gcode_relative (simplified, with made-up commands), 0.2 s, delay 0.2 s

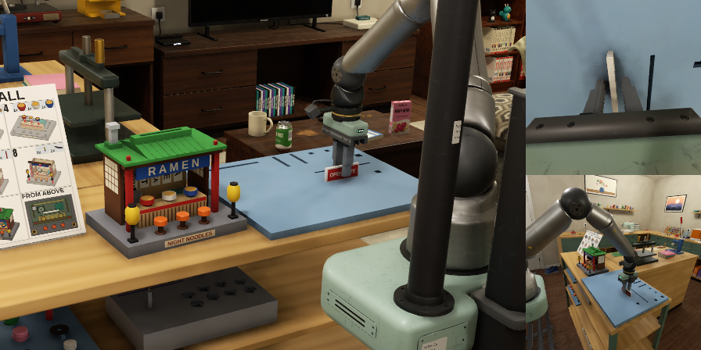R 561 -159 40, 0 0 -100, 100 0 0, 24. Base. Camera -898 950 701, 80 -49 -35, -51 -86 4

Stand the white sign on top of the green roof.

G4 P0
